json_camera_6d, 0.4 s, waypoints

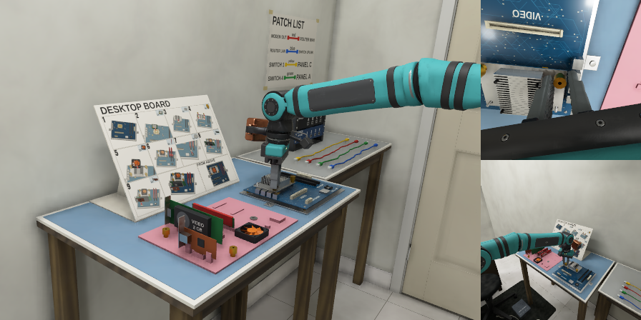R 100 66 1146, -5 96 28, -29 25 -92, 21. Base. Camera 1225, 6 -96 -28
{"arm": {"position": [0.100, 0.066, 1.146], "rotation": [0.956, 0.128, -0.265, -0.290, 0.252, -0.923], "gripper": 0.021}, "base": [0.000, 0.000, 0.000]}

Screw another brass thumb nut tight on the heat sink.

{"arm": {"position": [0.099, 0.066, 1.146], "rotation": [0.706, -0.159, 0.690, 0.706, 0.238, -0.667], "gripper": 0.021}, "base": [0.000, 0.000, 0.000]}
